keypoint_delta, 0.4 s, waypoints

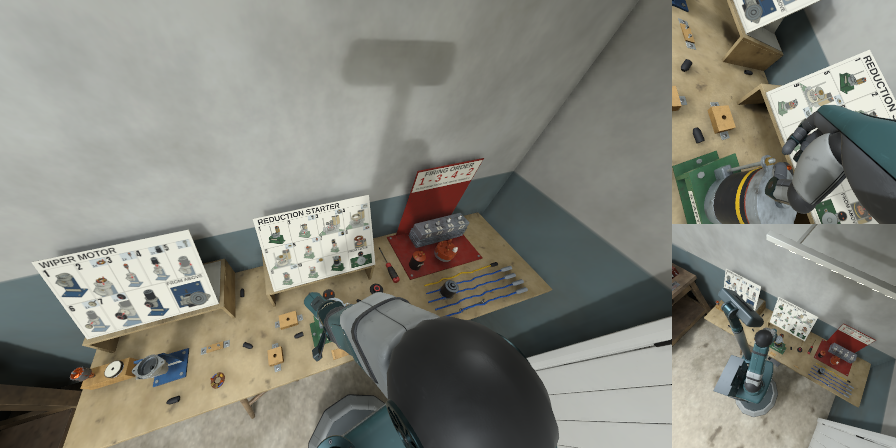R -48 723 247, 15 98 14, -70 0 72, 6, tips 18 32 106, 18 62 108, 7 43 74. Base. Head 62 50. Camera 961, 0 77 64, 100 0 0

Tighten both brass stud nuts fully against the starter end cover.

R500495501502500497496500503t499500500i500501500m500500500 B500500500
